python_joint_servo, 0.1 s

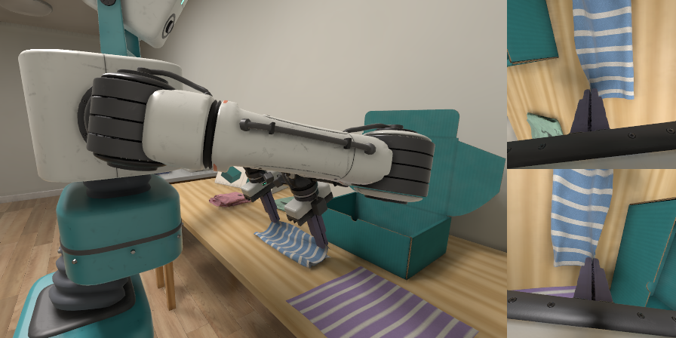R joints 79 29 -96 104 -126 76 -11, 523 -91 58, 41 2 -91, 91 3 41, 2. L joints 78 34 -95 107 -127 76 -10, 518 124 58, 41 1 -91, -91 -3 -41, 2. Torso joints 375. Base. Camera 3 -558 405, 52 83 -20, 85 -53 0
right.servo_j([1.375, 0.515, -1.670, 1.809, -2.203, 1.318, -0.199])
right.gripper.move(0.002)
left.servo_j([1.364, 0.600, -1.660, 1.861, -2.211, 1.335, -0.176])
left.gripper.move(0.002)
torso.move(0.375)
base.move(0.000, 0.000, 0.000)

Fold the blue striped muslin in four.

right.servo_j([1.404, 0.511, -1.638, 1.796, -2.093, 1.364, -0.241])
right.gripper.move(0.000)
left.servo_j([1.393, 0.605, -1.627, 1.854, -2.099, 1.366, -0.228])
left.gripper.move(0.000)
